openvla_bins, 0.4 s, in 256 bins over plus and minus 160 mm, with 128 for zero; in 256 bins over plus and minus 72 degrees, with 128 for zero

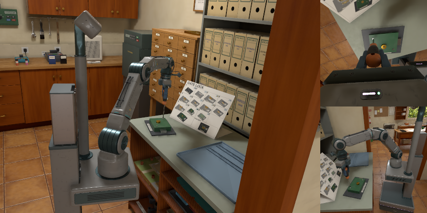R 29 -70 1766, -7 93 35, 25 35 -90, 32. Base. Camera 750, 7 -94 -35

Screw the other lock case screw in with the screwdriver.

130 129 128 134 43 97 51 128 128 128
